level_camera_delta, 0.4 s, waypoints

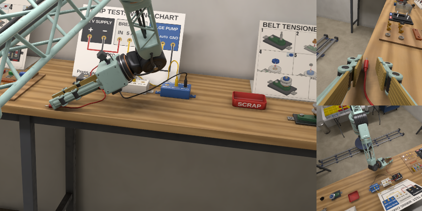R -290 557 1389, -87 50 -2, -2 0 100, 36. Camera 586, 3 37 93, 100 -7 0

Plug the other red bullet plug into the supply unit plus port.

R498504500500500500500
